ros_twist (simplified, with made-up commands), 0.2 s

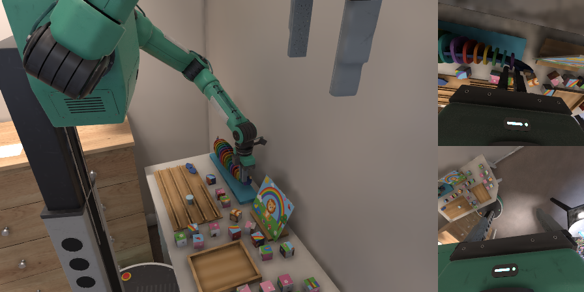R 420 -551 800, 0 0 -100, 0 -100 0, 110. L 488 168 115, 0 0 -100, 25 -97 0, 12. Base. Camera 292 -847 889, 8 85 -52, 99 -11 -2

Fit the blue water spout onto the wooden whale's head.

right_twist: {linear: {x: 0.002, y: -0.001, z: -0.001}, angular: {x: 0.00, y: 0.00, z: 0.00}}
right_gripper: {position: 0.110}
left_twist: {linear: {x: -0.074, y: -0.005, z: 0.119}, angular: {x: 0.00, y: 0.00, z: 0.00}}
left_gripper: {position: 0.017}
cmd_vel: {linear: {x: 0.000, y: 0.000}, angular: {z: 0.00}}
